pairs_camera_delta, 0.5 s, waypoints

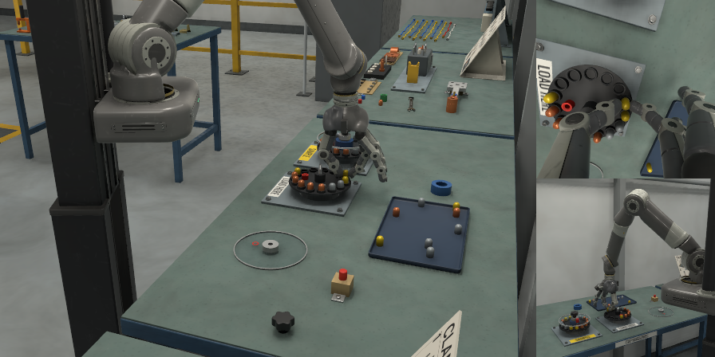R 199 -23 1518, 5 92 40, 98 2 -19, 10, tips 0 -18 175, 30 94 176, 0 15 178, -30 94 176. Base. Camera 666, 0 -91 -41

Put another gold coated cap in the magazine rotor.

position x=+0 y=+6 z=+2 grip=-10 thumb thumb_x=+0 thumb_y=+8 thumb_z=-3 index index_x=+0 index_y=+1 index_z=+0 middle middle_x=+0 middle_y=-13 middle_z=-5 ring ring_x=+0 ring_y=+0 ring_z=+0
